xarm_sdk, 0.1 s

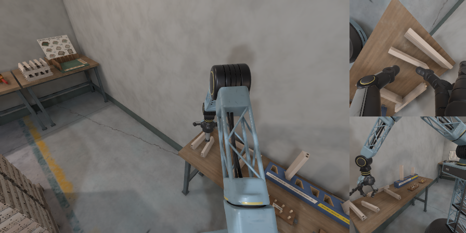R 803 -145 154, 8 -8 -99, 97 -22 10, 40, tips 0 -32 176, 30 124 157, 0 31 178, -30 124 157. Base. Camera 25 193 1020, 76 -10 -64, -13 -99 0
arm.set_servo_cartesian([803.1, -144.8, 154.0, 174.5, 3.5, 76.7])
arm.set_gripper_position(223)
arm.move_thumb(0.0, -32.4, 175.8)
arm.move_index(30.3, 124.2, 157.3)
arm.move_middle(0.0, 30.8, 178.1)
arm.move_ring(-30.3, 124.4, 157.0)
base.move(0.0, 0.0, 0.0)

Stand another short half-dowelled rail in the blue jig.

arm.set_servo_cartesian([793.2, -140.1, 143.7, 172.9, 2.1, 56.1])
arm.set_gripper_position(229)
arm.move_thumb(0.0, -33.1, 175.7)
arm.move_index(30.3, 124.5, 157.0)
arm.move_middle(0.0, 31.3, 178.0)
arm.move_ring(-30.3, 125.1, 157.2)
